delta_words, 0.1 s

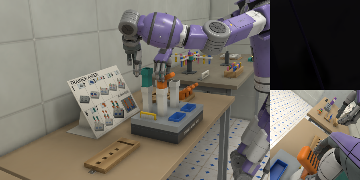R 122 293 1230, -2 100 0, -53 0 -85, 44, tips 15 17 124, 24 76 126, 6 76 125, -10 40 65. L -1 230 1073, 0 100 0, -3 0 -100, 20, tips 15 -29 124, 23 -64 126, 6 -64 125, -10 -40 66. Base. Camera 563, -1 27 96, 100 4 0

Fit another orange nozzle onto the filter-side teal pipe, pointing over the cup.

R up 16 open 1t500500500i500500500m500500500r500500500 L open 1t500500500m500499501r500500500 B500500500
